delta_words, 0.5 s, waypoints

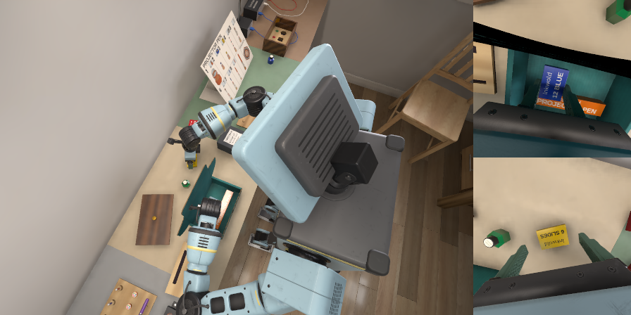R -196 1037 421, -14 99 -2, -8 0 100, 101. L -96 1034 143, -12 99 3, 38 1 93, 42. Base. Camera 1098, 3 93 37, 100 -3 0

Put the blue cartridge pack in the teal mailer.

R left 2 down 40 tipaway 0 open 5 L left 1 down 41 tipaway 0 close 13
